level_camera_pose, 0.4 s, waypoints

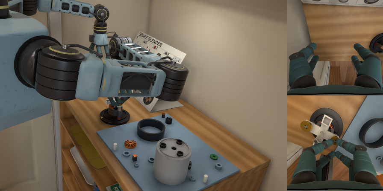R -52 476 898, 0 100 -1, 86 -1 -51, 6, tips 18 -12 128, 19 10 129, -19 6 129, -19 -6 129. L -170 417 1191, 0 100 -1, 52 -1 -85, 91, tips 18 53 131, 19 -54 131, -19 -53 131, -19 53 131. Base. Camera 577, 5 44 90, 99 -10 0
R487619475500600499586499449006t500500500i500500500m500500500r500500500 L458604548500600499552499415091t500500500i500500500m500500500r500500500 B500500500

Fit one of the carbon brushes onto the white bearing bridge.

R488607475500600499586500449041t500484503i500519502m500522502r500478502 L457604548500600500552500414091 B500500501
